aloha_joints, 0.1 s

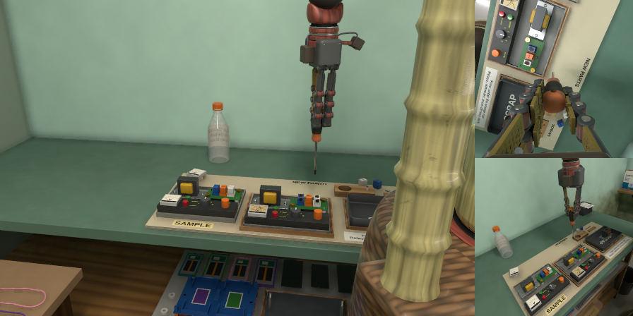R joints -1 17 30 91 0 42 -88, 598 13 1103, 0 -1 -100, 100 0 0, 26. Torso joints 395. Base. Camera -277 392 1375, 91 -19 -37, -21 -98 -1
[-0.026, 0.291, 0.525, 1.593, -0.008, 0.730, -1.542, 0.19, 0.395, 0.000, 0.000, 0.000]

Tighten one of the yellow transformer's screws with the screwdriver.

[-0.127, 0.282, 0.519, 1.595, -0.009, 0.743, -1.867, 0.12, 0.395, 0.000, 0.000, 0.000]
